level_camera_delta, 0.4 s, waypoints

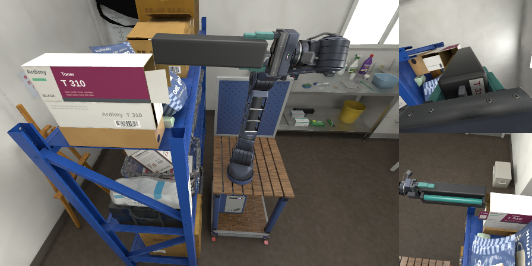R 124 178 539, -100 -4 7, 4 -100 0, 70. Camera 2040, -1 66 75, 100 2 0

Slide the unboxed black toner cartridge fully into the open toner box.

R498589501500500502490
